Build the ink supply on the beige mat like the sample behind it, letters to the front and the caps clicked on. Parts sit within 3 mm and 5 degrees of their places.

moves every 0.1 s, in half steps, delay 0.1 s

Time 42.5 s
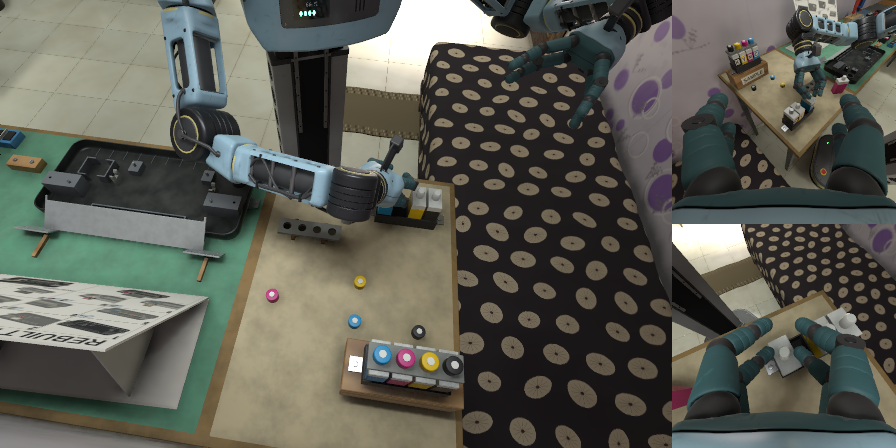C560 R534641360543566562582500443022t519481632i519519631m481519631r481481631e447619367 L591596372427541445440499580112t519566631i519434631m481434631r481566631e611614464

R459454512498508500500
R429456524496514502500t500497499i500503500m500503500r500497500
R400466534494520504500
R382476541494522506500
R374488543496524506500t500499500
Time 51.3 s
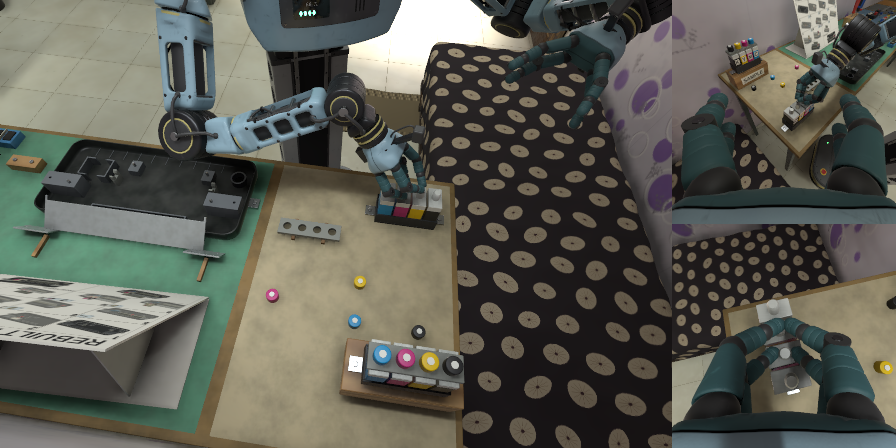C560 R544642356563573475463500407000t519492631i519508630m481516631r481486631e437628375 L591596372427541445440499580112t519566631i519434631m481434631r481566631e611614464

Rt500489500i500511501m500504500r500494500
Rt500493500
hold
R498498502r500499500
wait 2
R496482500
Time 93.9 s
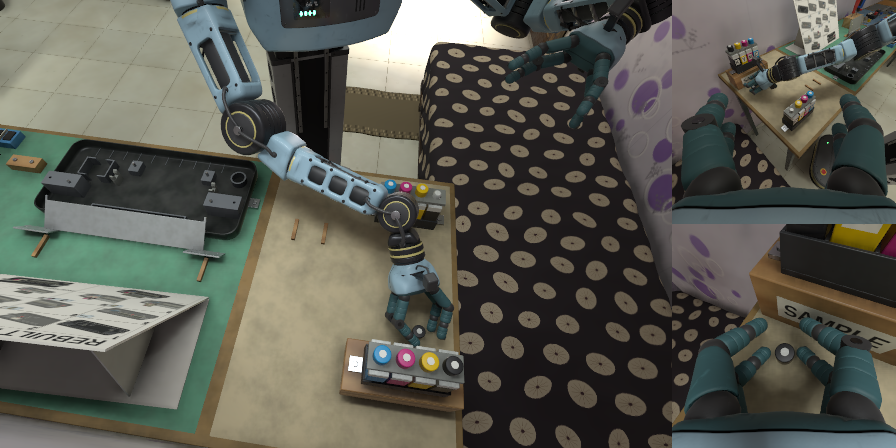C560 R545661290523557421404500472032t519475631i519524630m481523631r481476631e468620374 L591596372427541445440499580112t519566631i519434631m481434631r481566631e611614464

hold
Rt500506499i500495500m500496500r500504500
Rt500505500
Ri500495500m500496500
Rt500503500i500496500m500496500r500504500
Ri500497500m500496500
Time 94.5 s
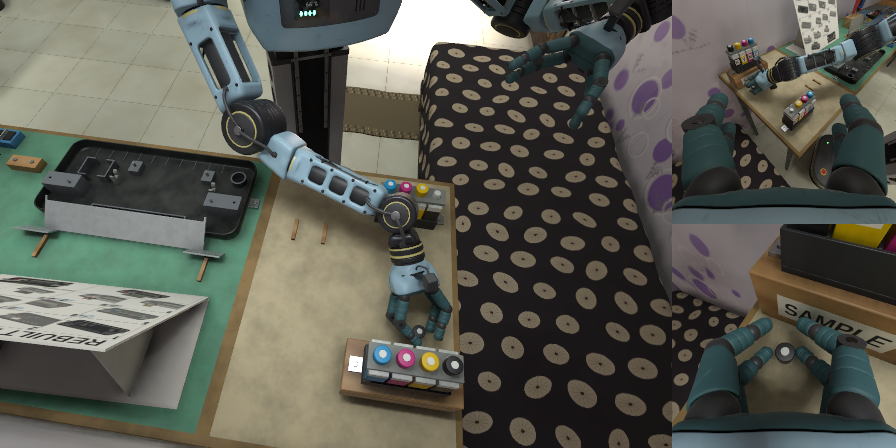C560 R546661290523557421404500472022t519481631i519519631m481520631r481480631e468620374 L591596372427541445440499580112t519566631i519434631m481434631r481566631e611614464

Ri500496499
Rt500505498i500492497m500493497r500507498
Rt500507497i500488495m500488495r500512496
Rt500507498i500490496
Rt500504499
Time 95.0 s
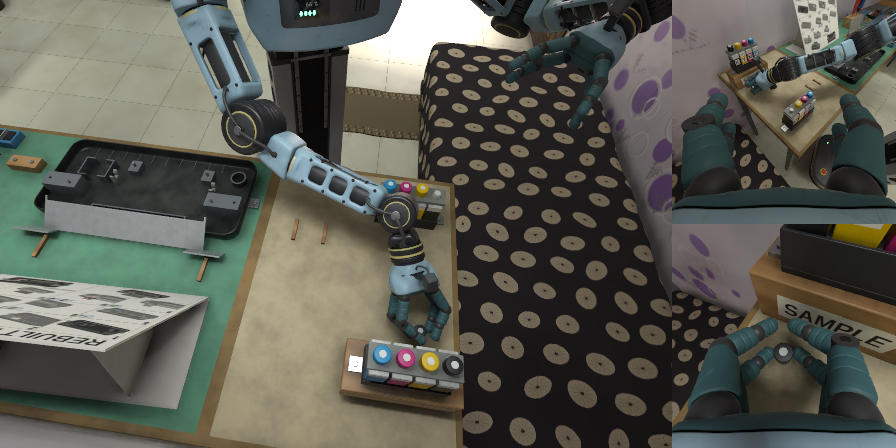C560 R546661290523557421404500472005t519488629i519509628m481517630r481482631e468620374 L591596372427541445440499580112t519566631i519434631m481434631r481566631e611614464

Rt500501500i500498500m500490497
Rt500493503i500510505m500500502r500502501
hold
Ri500509503
Rr500503500
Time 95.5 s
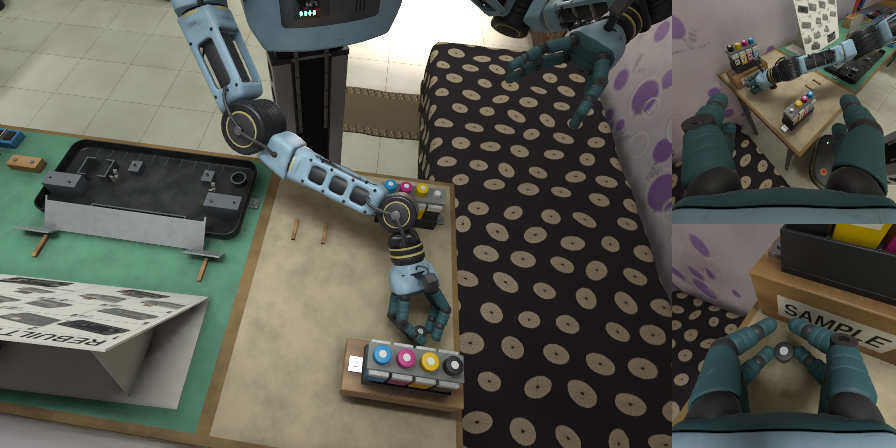C560 R546661290523557421404500472015t519484631i519515631m481519632r481481632e468620374 L591596372427541445440499580112t519566631i519434631m481434631r481566631e611614464

R496498502r500504499
R496486504m500497499
R499472512500498498500r500504499e488500493
R504458534500492498500m500496498e472508494
R509450560500482500500r500504499
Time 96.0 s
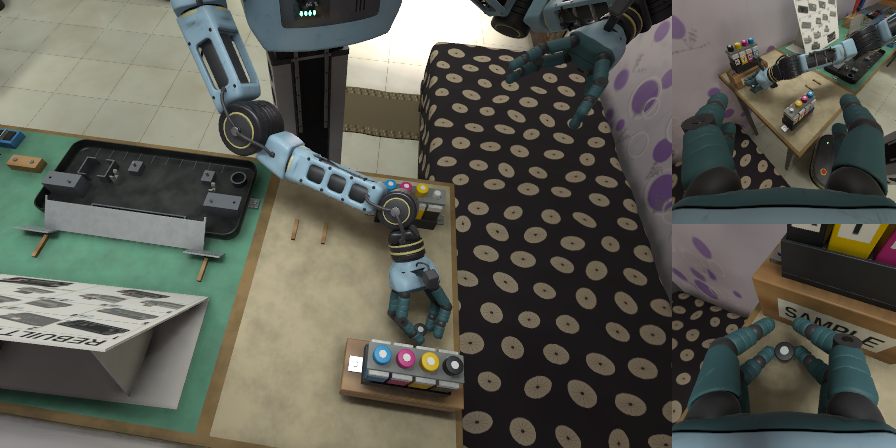C560 R546657293525557422405500470017t519483631i519516631m481519632r481482632e465621373 L591596372427541445440499580112t519566631i519434631m481434631r481566631e611614464

R511446582500474500500m500496498r500505498
R513446595500466500500
R516448605500462500500m500495498
R518452609500460500500e454514503
R518454609500460500500e460508500
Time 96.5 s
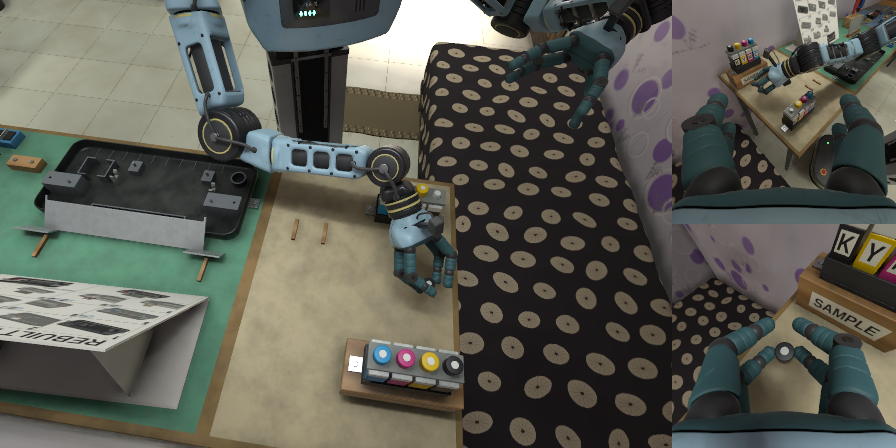C560 R549647311541557429413500450017t519483631i519516631m481519631r481482631e456626374 L591596372427541445440499580112t519566631i519434631m481434631r481566631e611614464

R518456611500460500500m500494499r500505498e466504498
R518458611500460500500e474504499
R518462613500462500500r500506498e480504501
R518464611502462500500m500493498e486502501
R518470605502464500500e492502500
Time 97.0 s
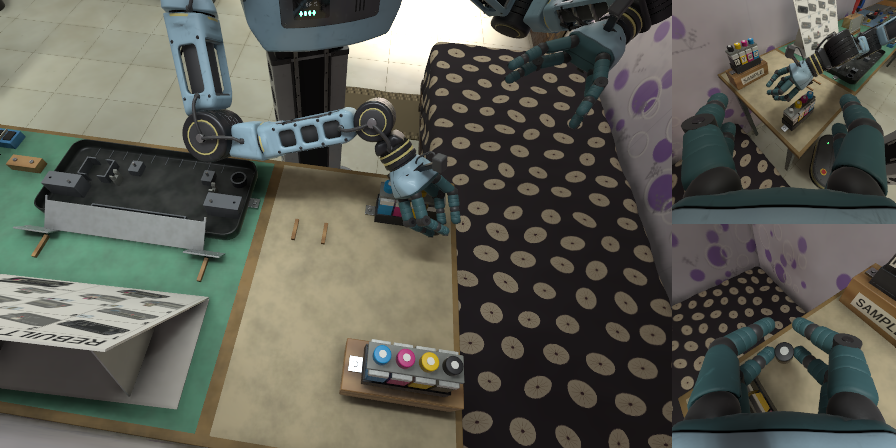C560 R555637339561557446434500425017t519483631i519516631m481518632r481482631e448627375 L591596372427541445440499580112t519566631i519434631m481434631r481566631e611614464

R513478589500472500500e498502502
R510488572500482500500e502504506
R507498548m500493498r500507498
R504506528m500492498
hold
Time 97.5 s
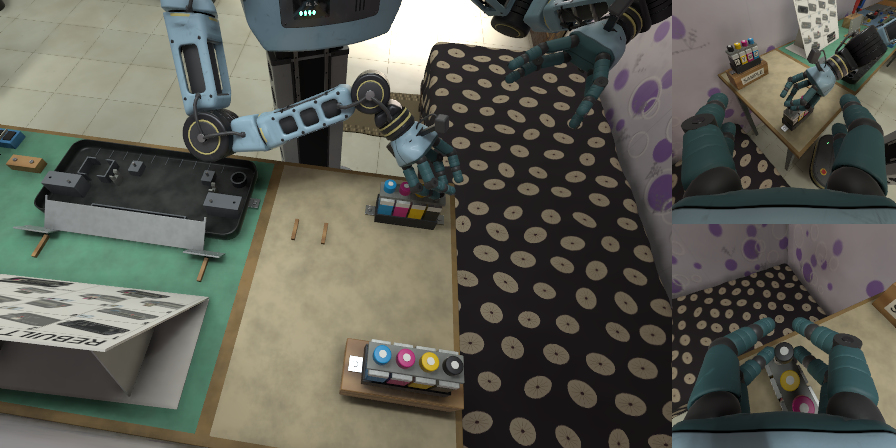C560 R558635353568557454444500417017t519483631i519516631m481518631r481482631e448628376 L591596372427541445440499580112t519566631i519434631m481434631r481566631e611614464

Rm500492497
hold
Rm500492497r500508498
hold
R498500502
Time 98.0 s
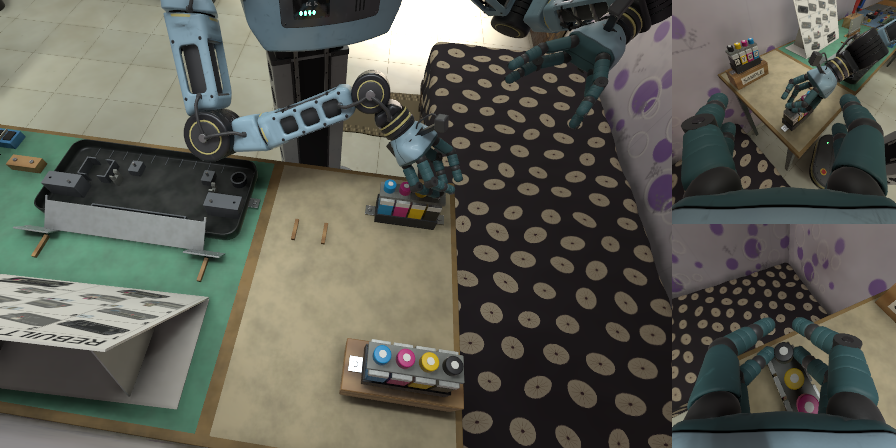C560 R558635353568557454444500417017t519483631i519516631m481517631r481482631e448629376 L591596372427541445440499580112t519566631i519434631m481434631r481566631e611614464

R498502502m500492497
R498504504
R498506502r500509497
R498508502
R498508502r500510497
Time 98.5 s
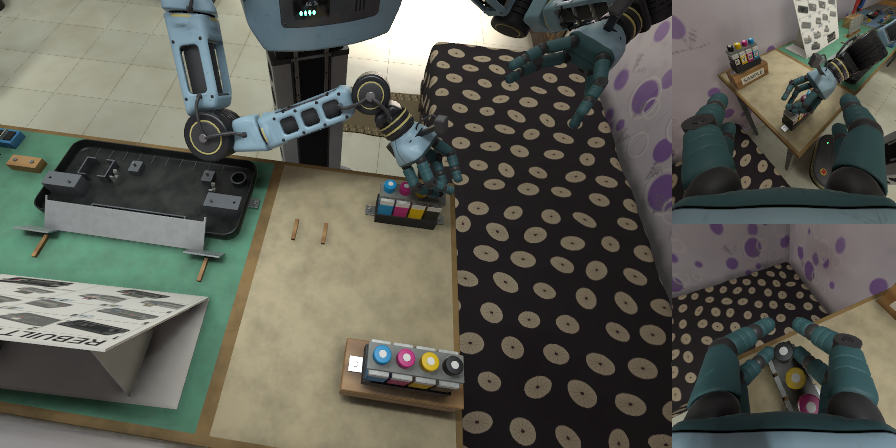C560 R558636354568557454444500417017t519483631i519516631m481517631r481482631e448629377 L591596372427541445440499580112t519566631i519434631m481434631r481566631e611614464

R498508502
R498508500m500491498
R498508500t500494500i500506500m500497498r500504498
Rt500493500i500508500m500500498r500501498
Rm500501498r500500498
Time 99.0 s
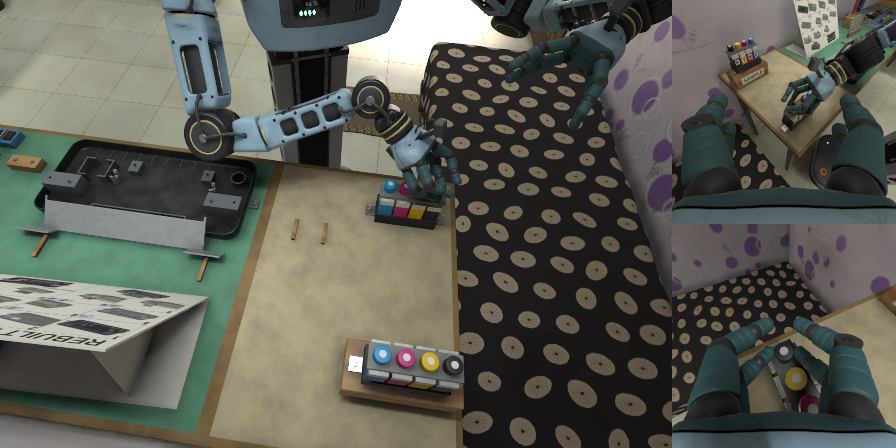C560 R558638354568557454444500417022t519480631i519519631m481518631r481482631e447629377 L591596372427541445440499580112t519566631i519434631m481434631r481566631e611614464

Rm500501499r500500498
Rm500502500r500499499
Rm500502500r500498499
Rm500504501r500497500
Rr500496501
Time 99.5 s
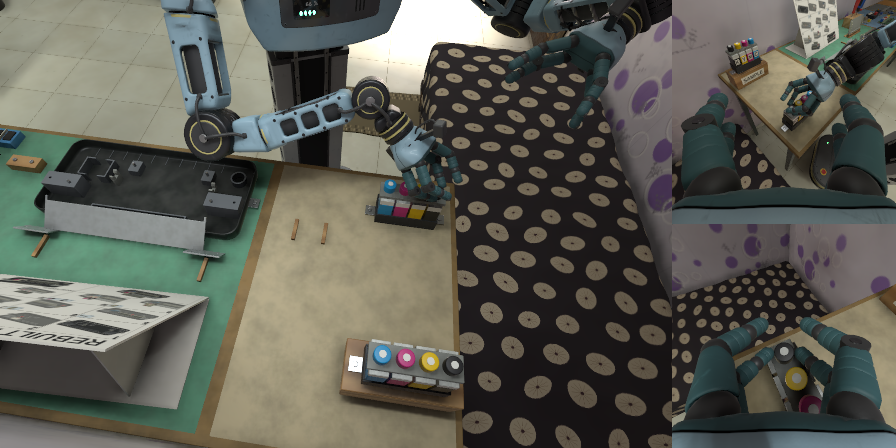C560 R558639354568557454444500417032t519476631i519524631m481521630r481480629e447630377 L591596372427541445440499580112t519566631i519434631m481434631r481566631e611614464

hold
hold
R496482502t500506500i500495500m500496501r500503501
R496468502
R496470502t500506500m500496500
R496482502t500506500i500495500m500494500r500504500
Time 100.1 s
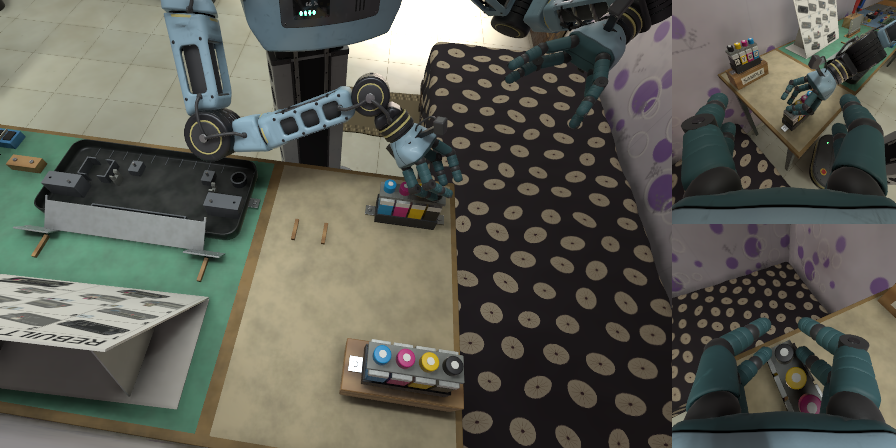C560 R558635354568557454444500417023t519481631i519521631m481520631r481479631e448629377 L591596372427541445440499580112t519566631i519434631m481434631r481566631e611614464

Rt500506500i500495500m500494500r500505500
R496498502t500506500
R498508502t500506500i500495500m500495500r500505500
R498518500t500506500i500495500m500494500r500505500
R500522500t500506500i500495500m500494500r500505500e494502500
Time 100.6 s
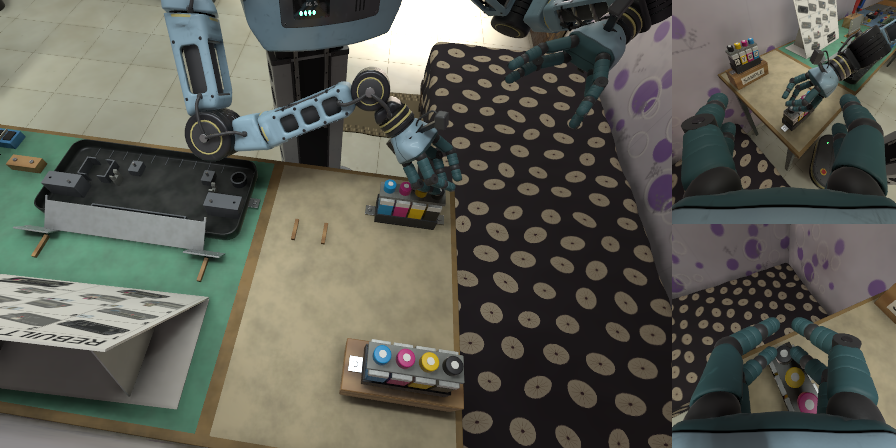C560 R558635354568557454444500417010t519489631i519515631m481514631r481485631e448629377 L591596372427541445440499580112t519566631i519434631m481434631r481566631e611614464

R500518500t500505500i500495500m500494500r500505500
R500516500i500495500m500494500r500505500
Ri500495500m500493499r500506500
Ri500495500m500493499
Ri500495500r500507499
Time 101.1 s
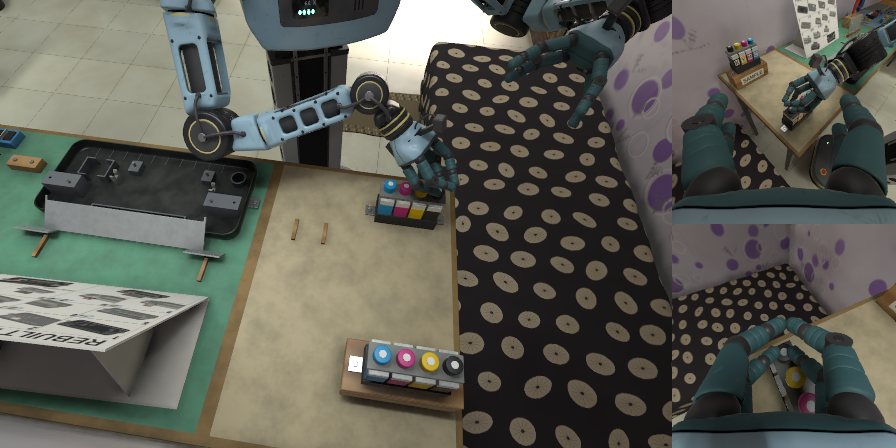C560 R558636354568557454444500417000t519495632i519509631m481511632r481488632e448629377 L591596372427541445440499580112t519566631i519434631m481434631r481566631e611614464

R500516498502500500500t500502499i500498499m500496498r500504498
Rt500505497i500494497m500491496r500509496
Ri500494497
Rt500504498
R500516498t500505498
R502518498
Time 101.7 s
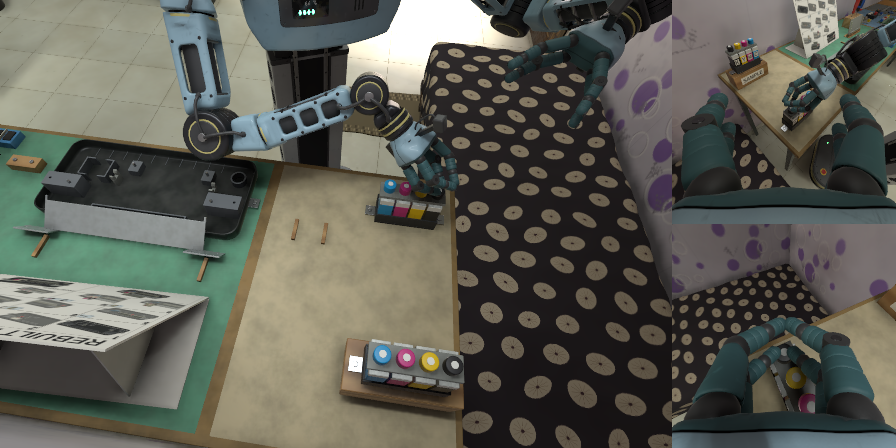C560 R558636354569557454445500417000t519495631i519508632m481511632r481489632e447629377 L591596372427541445440499580112t519566631i519434631m481434631r481566631e612614464

R502520498
Rt500504498
Ri500495497
hold
hold
R502524496t500503499i500495498
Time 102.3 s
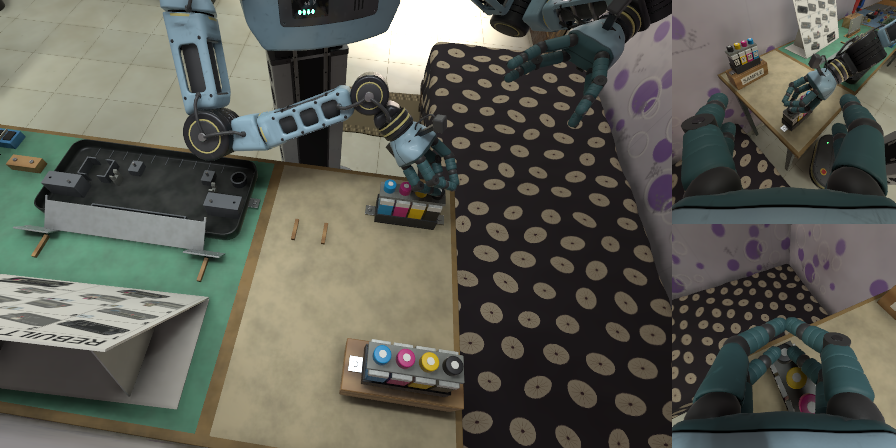C560 R558636354569556454445500417000t519496631i519508631m481511632r481489631e448629377 L591596372427541445440499580112t519566631i519434631m481434631r481566631e612614464

R502526496r500508498
hold
Ri500495498
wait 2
R502510496
R502496496t500502498i500496498
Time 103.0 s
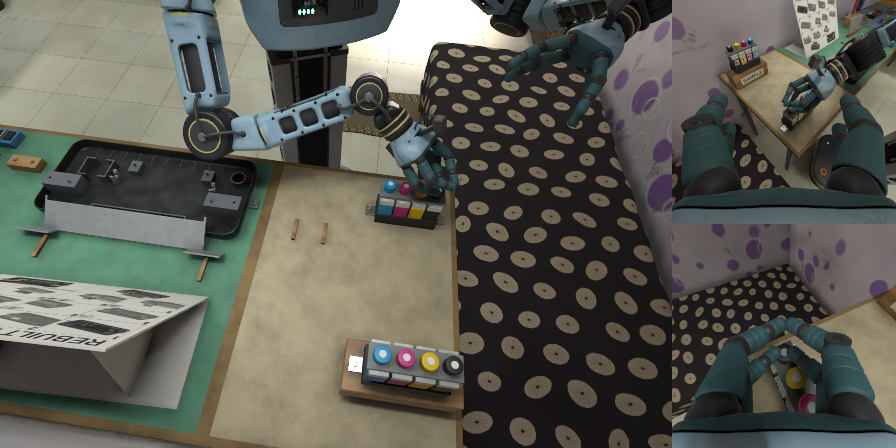C560 R558636354569556454445500417000t519496631i519508631m481511631r481489632e448629377 L591596372427541445440499580112t519566631i519434631m481434631r481566631e611614464

R496486498
R488480501
R468480508
R453488513t500501499e462498496
R453500513
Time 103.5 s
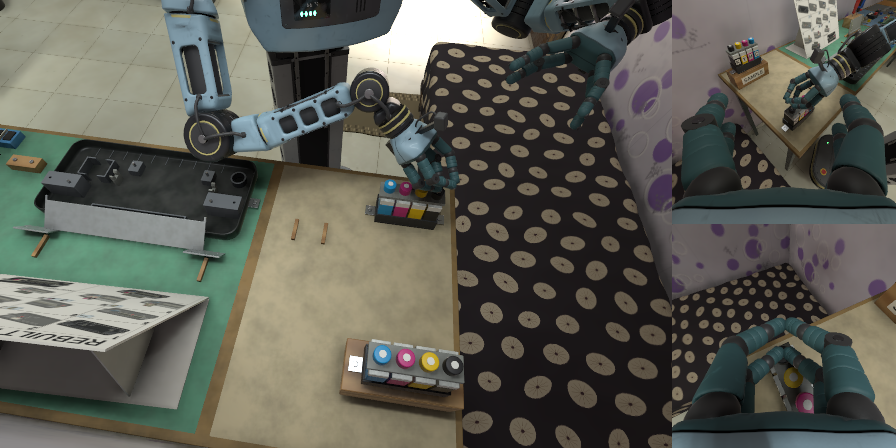C560 R556634354568557455445500417000t519495630i519508631m481506630r481493631e447629376 L592597371427541445440499580112t519566631i519434631m481434631r481566631e612614464

R464510508
R482520503
R496526500
R502528500
R502532498
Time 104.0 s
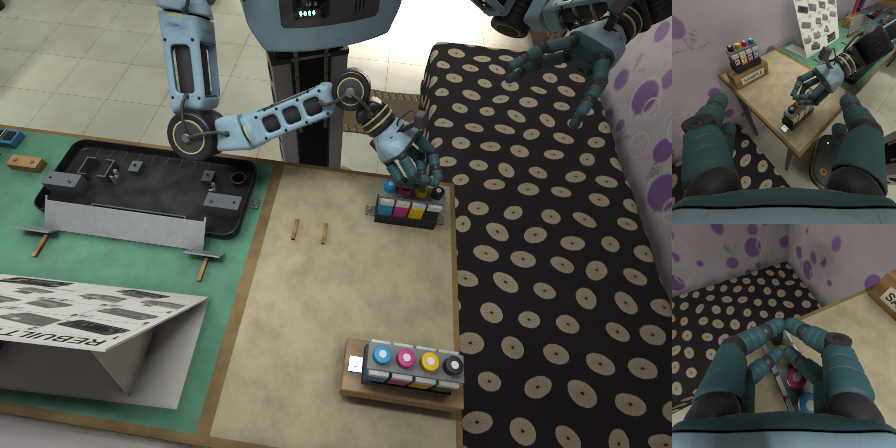C560 R550635355569556454445500417000t519494630i519508630m481506630r481493631e440630377 L591596372427541445440499580112t519566631i519434631m481434631r481566631e612614464

Rm500496499
Rr500503499
hold
hold
R500516496r500503499
R500502496
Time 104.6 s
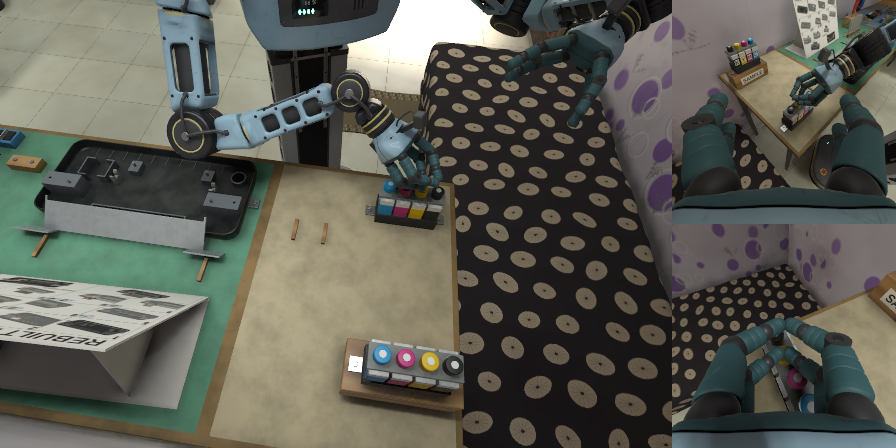C560 R550636355569555454445500417000t519494630i519508630m481506630r481493630e440630378 L591596372427541445440499580112t519566631i519434631m481434631r481566631e611614464

R496492498
R488484501
R470482506
R455486511t500502499e460492498
R455500511
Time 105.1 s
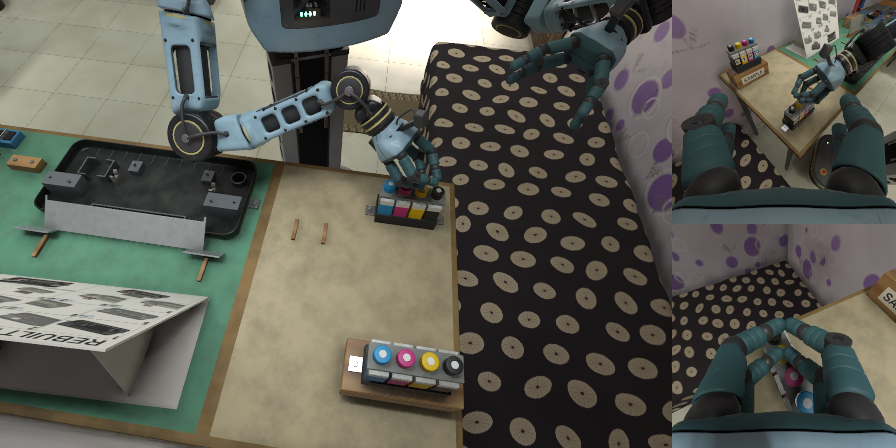C560 R548634355568557455445500417000t519494630i519508630m481506630r481492631e439630377 L592597371427541445440499580112t519566631i519434631m481434631r481566631e612614464

R464510508
R482520503
R494526498
R500528498
R500530498
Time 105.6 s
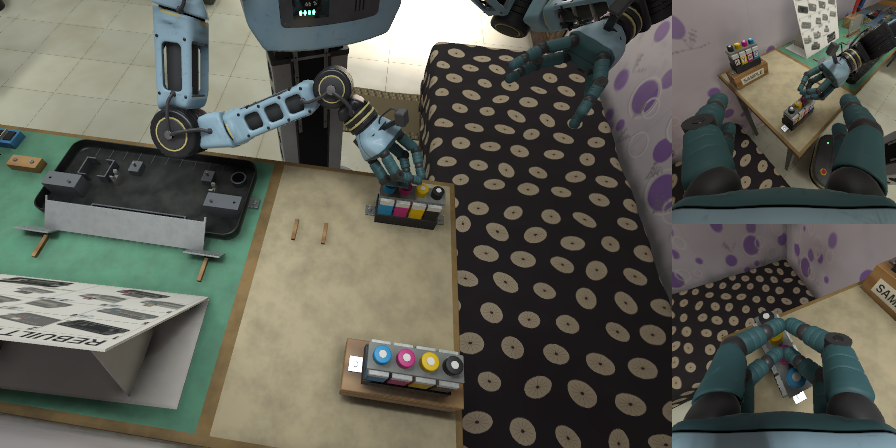C560 R542636356569556454445500417000t519495630i519508630m481505630r481492631e432629379 L591596372427541445440499580112t519566631i519434631m481434631r481566631e611614464

R500530498m500497499
R500530496502500504500
Rr500503499
Rm500497499
hold
R500528498
R500516498
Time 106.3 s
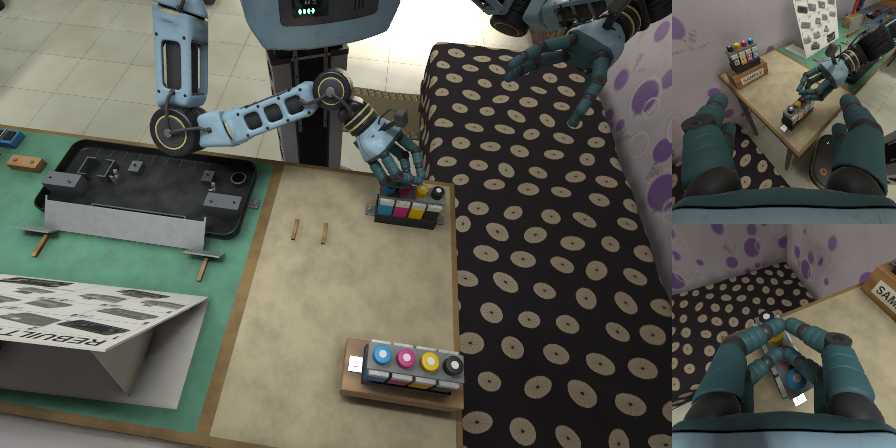C560 R542636356569556454445500417000t519495630i519508630m481506629r481493630e432630379 L591596372427541445440499580112t519566631i519434631m481434631r481566631e611614464

R498502498
R494492498
R486484501
R470482504e476490493
R457488510
